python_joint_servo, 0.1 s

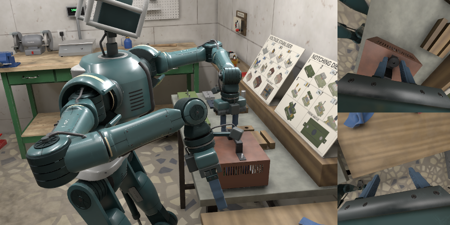R joints 94 75 -84 119 -102 89 23, 443 -354 1053, 33 -10 -94, 31 -93 21, 80. L joints 97 41 -98 113 -86 85 -164, 409 138 988, 0 0 -100, 83 56 0, 34. Torso joints 419. Base. Camera 534 -975 1524, -28 88 -38, 96 29 -4
right.servo_j([1.649, 1.311, -1.471, 2.070, -1.775, 1.546, 0.395])
right.gripper.move(0.080)
left.servo_j([1.693, 0.709, -1.708, 1.968, -1.503, 1.482, -2.869])
left.gripper.move(0.034)
torso.move(0.419)
base.move(0.000, 0.000, 0.000)

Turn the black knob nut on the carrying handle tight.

right.servo_j([1.647, 1.311, -1.472, 2.071, -1.777, 1.544, 0.396])
left.servo_j([1.705, 0.710, -1.712, 1.969, -1.494, 1.481, -2.460])
